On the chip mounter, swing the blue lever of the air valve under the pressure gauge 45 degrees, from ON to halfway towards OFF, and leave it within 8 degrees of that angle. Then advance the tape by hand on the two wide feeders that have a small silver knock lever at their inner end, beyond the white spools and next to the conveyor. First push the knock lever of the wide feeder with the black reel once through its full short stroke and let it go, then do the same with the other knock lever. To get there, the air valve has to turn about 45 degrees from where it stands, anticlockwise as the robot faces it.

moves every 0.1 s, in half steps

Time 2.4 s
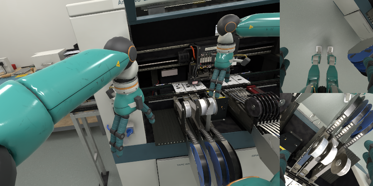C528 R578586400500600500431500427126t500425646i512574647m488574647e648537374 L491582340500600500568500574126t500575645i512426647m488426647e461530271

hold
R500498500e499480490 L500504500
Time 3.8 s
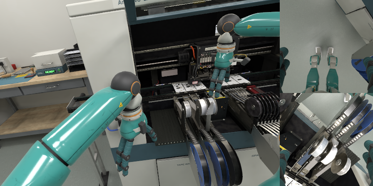C528 R578585400499600500431500427126t500425646i512574647m488574647e642537362 L491602340501600499568500574126t500575645i512426647m488426647e450563280

Re491524495 L500526500e493542509
Re493518497 L502520500e495534509
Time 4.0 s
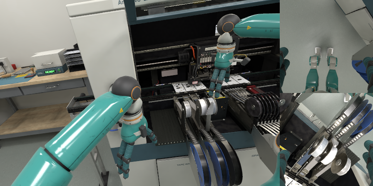C528 R578585400499600500431500428126t500425646i512574647m488574647e641539361 L490605340501600500568499574126t500575645i512426647m488426647e449567281

R500502500e494514499 L502514500500500502500e497526508
L500508500e499516504
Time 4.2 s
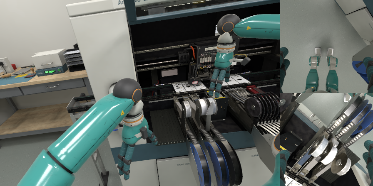C528 R578586400500600500431500427126t500425646i512574647m488574647e640541361 L491606340500600500568500574126t500575645i512426647m488426647e449570282

L500504500e498512502
L500500500
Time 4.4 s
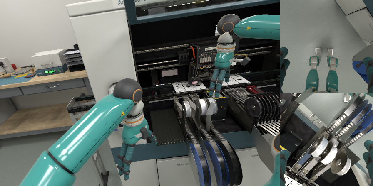C528 R578585400499600501431500427126t500425646i512574647m488574647e640541361 L491606340500600500568500574126t500575645i512426647m488426647e449571282

hold
hold
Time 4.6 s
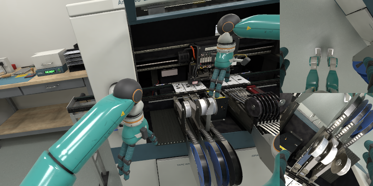C528 R578585400499600501431500427126t500425646i512574647m488574647e640541361 L491606340500600500568500574126t500575645i512426647m488426647e449571282

L491508521498490502500e509484505
L478514548497478505500e522468515
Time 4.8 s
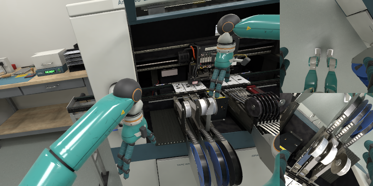C528 R578585400500600500431500427126t500425646i512574647m488574647e640541361 L490607341499600500566501575126t500575645i512426647m488426647e450570282

L469518569497470507500e534466527
L463520580497466508500e542486542
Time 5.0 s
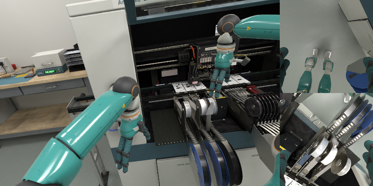C528 R578585400500600500431500427126t500425646i512574647m488574647e640541361 L486609351497600497554504584126t500575645i512426647m488426647e453566285

L462520586497464510500e552502555
L464524588497464510500e561512560
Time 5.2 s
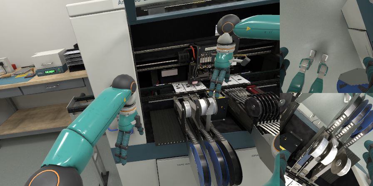C528 R578586400500600500431500427126t500425646i512574647m488574647e640541361 L481611360494600495542507590126t500575645i512426647m488426647e459566292

L470526585499464510500e570514565
L475528578499464510500
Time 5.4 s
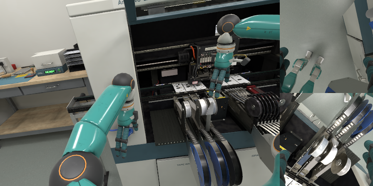C528 R578585400500600501431500427126t500425646i512574647m488574647e640541361 L478614369492599493529509595126t500575645i512426647m488426647e467568299

L483528563499472508500
L490524544499480506500
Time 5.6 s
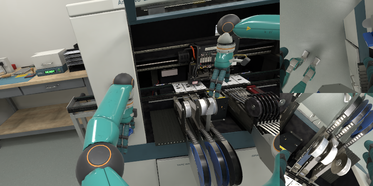C528 R578586400500600500431500427126t500425646i512574647m488574647e640541361 L477617375490599492520510597126t500575645i512426647m488426647e475570305

L495514523501488504500
R500500500
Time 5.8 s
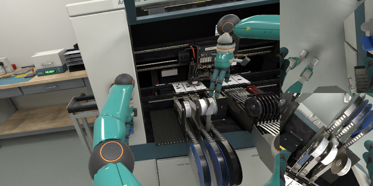C528 R578586400500600500431500427126t500425646i512574647m488574647e640541361 L476618376489599491516511598126t500575645i512426647m488426647e480572308

hold
hold
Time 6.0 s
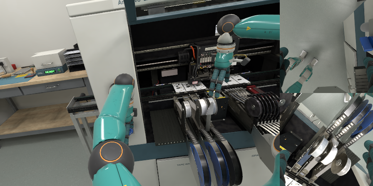C528 R578586400500600500431500428126t500425646i512574647m488574647e640541361 L476618377489599492516510598126t500575645i512426647m488426647e480572308

L509516505498500502500
L518532510
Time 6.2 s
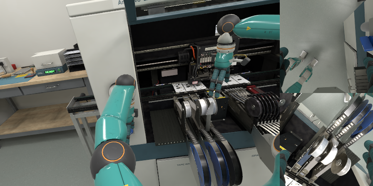C528 R578586400500600500431500427126t500425646i512574647m488574647e640541361 L477620377488599491516511598126t500575645i512426647m488426647e481572308

L518550516
L510560517
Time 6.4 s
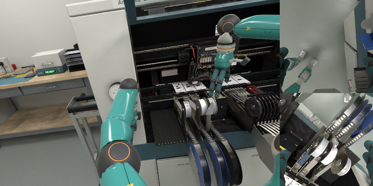C528 R578586400500600500431500427126t500425646i512574647m488574647e640541361 L479626379488599491516511598126t500575645i512426647m488426647e483575310

L504564512
L497556507
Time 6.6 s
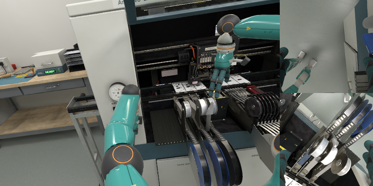C528 R578586400500600500431500427126t500425646i512574647m488574647e640541361 L479631380488599491516511598126t500575645i512426647m488426647e484579311

L486534502
L478508501
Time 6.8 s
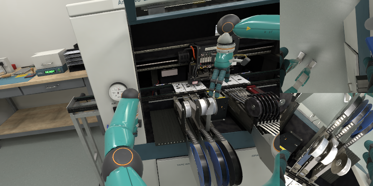C528 R578586400500600500431500427126t500425646i512574647m488574647e640541361 L477635380488599491516511598126t500575645i512426647m488426647e484581311

L473494498
L473490498
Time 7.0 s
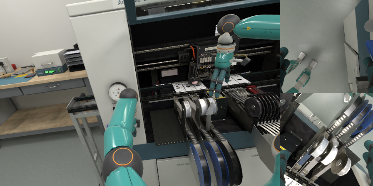C528 R578586400499600500431500428126t500425646i512574647m488574647e640541361 L476635380488599491518511598126t500576645i512426647m488426647e484581311

L465492497
L461498495
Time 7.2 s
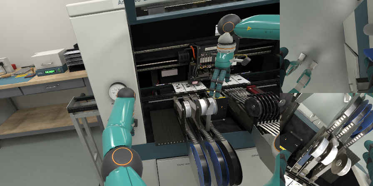C528 R578586400499600500431500427126t500425646i512574647m488574647e640541361 L473633380488599491518511598126t500577645i512426647m488426647e483581311

L471504496
Lt500497501
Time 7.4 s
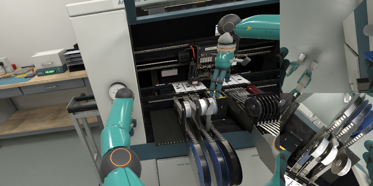C528 R579586400499600500431500428126t500425646i512574647m488574647e640541361 L473634380488599492520510597126t500577645i512426647m488426647e482581311

hold
Lt500497502
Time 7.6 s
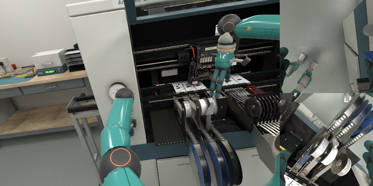C528 R578586400499600500431500427126t500425646i512574647m488574647e640541361 L473634380489599492520510597126t500577644i512426647m488426647e482581310

R497502505 L481504497t500496502
R493512519500506502500e503516520 L494502499
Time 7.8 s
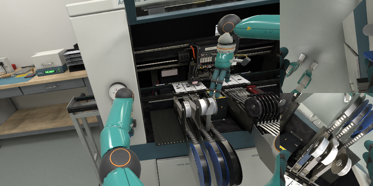C528 R578586401499600501431500428126t500425646i512574647m488574647e640541361 L473633380488599492520510597126t500577645i512426647m488426647e482581310

R485526536503512506500e503530536 L506500497
R476536562504518512500e498532541 L513496494t500496502
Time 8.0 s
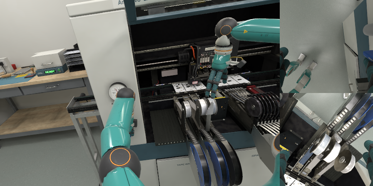C528 R576589406496600502427498432126t500425646i512574647m488574647e640545365 L474633380488599491518511598126t500575646i512426647m488426647e482581310

R473540581504524516500e488530542 L519492489
R473538593506526517500e484532545 L522486481
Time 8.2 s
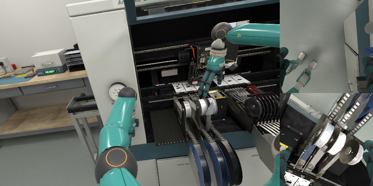C528 R573593415491599503421495439126t500425646i512574647m488574647e639548369 L476632379488599491516511598126t500573647i512426647m488426647e481580310

R473534595506526517500 L518480473t500501499
R471528597506528517500e476532544 L512466460t500502499
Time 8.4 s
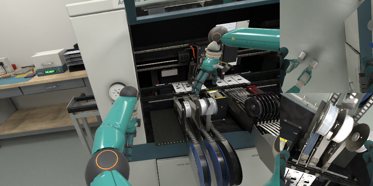C528 R570597425485599507416490447126t500425646i512574647m488574647e637552375 L478630375488599491516511598126t500573646i512426647m488426647e477578307

R471524597506528517500e471530540 L509456450
R475522592508528517500e472522532 L505452449
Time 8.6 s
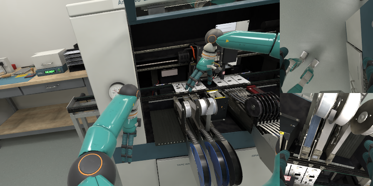C528 R568599433481598509413487453126t500425646i512574647m488574647e634555379 L478626371487599491516511598126t500574646i512426647m488426647e471574303

R478522588506526517500e466496517 L503452451
R478528590506528517500e457482510 L500458460
